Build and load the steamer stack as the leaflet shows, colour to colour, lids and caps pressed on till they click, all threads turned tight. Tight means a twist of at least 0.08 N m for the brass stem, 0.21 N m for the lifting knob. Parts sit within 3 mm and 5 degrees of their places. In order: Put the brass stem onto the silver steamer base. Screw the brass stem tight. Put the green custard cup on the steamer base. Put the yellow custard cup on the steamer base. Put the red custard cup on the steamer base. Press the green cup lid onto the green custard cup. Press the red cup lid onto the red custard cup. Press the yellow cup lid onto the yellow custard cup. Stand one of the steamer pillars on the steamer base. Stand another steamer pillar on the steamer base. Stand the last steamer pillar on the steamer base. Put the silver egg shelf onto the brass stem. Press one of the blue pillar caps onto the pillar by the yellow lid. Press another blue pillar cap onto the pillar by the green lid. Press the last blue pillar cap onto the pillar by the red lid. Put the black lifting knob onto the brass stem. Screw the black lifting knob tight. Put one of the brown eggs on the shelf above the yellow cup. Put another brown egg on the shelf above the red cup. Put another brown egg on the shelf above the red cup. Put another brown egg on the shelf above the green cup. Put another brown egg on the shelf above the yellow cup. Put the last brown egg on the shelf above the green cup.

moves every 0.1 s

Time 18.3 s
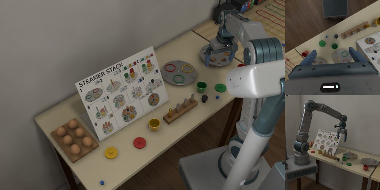C548 R586731506500600499405499469110e592646422

hold
B501500504
B504500515
B509500532
B514501549
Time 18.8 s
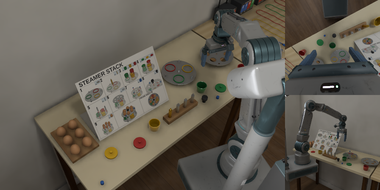C548 R580731507499600500407499464110e590646423

R498500500 B518501562
R498500500 B521501571
B523502576
B523502579
B522502578
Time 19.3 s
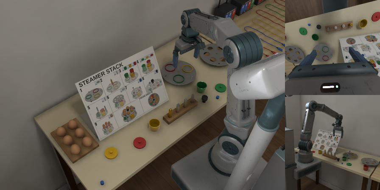C548 R545731506500600499419499441110e578646428

B521502571
B518501563
B515501550
B511501536
B506500520
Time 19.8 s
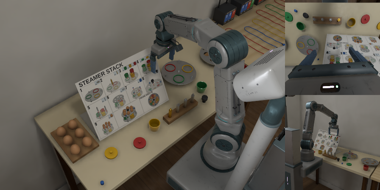C548 R521731500500600499431500427110e566646429

R501500501
hold
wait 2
R500500500
hold
hold
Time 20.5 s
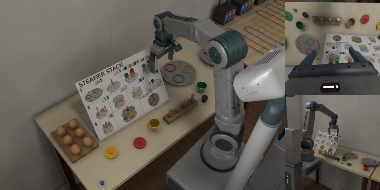C548 R522731500500600499431499427110e566646429

hold
R501497498500497500460
R503496494500492500460
R506504485500487500460
R509515476500483500464
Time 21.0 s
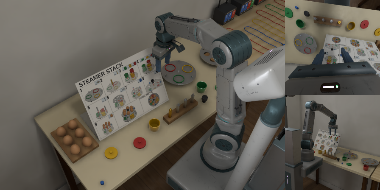C548 R523732496500600499441499419041e569645428

R512526469500479500500
R514534466500477500500
R513539466500477500500
R512541468500477500500
R510542472500477500500
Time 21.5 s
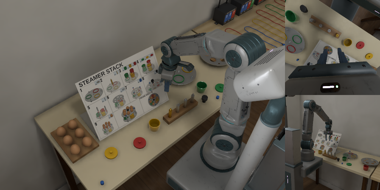C548 R530750480500600500477500403034e577644423

R509543476500477500500
R507542482500479500500
R505539488500481500500
R503531494500485500500
R501522497500490500500
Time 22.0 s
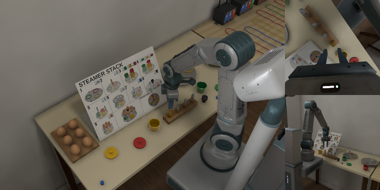C548 R533768473500600500509500400034e571645426

R500511499500495500500
R500504500
hold
hold
R502509499
R504519499
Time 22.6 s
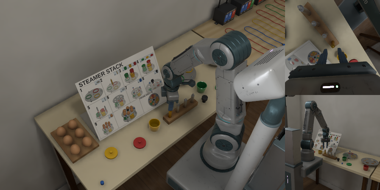C548 R533771473500600500512500401034e567646427

R504528499
R501529500
R501525500
R500517500
R500509500
